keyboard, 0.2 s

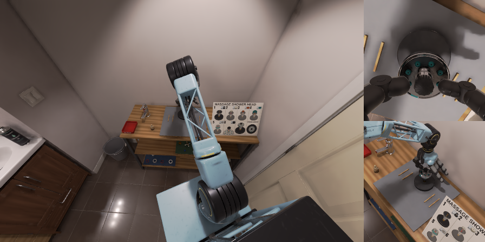R 26 753 909, 0 100 -1, 95 0 31, 38, tips 0 -32 158, 30 124 157, 0 29 160, -30 122 159. Camera 908, 0 73 68, 100 0 0

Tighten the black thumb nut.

> f1 w1 q20 x1
